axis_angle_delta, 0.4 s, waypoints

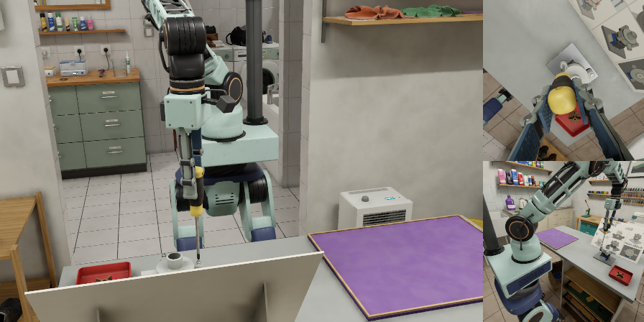R 587 -159 282, 0 0 -100, 91 -42 0, 31. Base. Camera 1452 -252 636, -92 20 -34, 22 97 -2

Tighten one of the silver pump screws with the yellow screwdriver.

position: 0.2 -0.1 0.0; rotation: 0.00 0.00 1.00 47.3; gripper: 0.0
base: 0.0 0.0 0.0
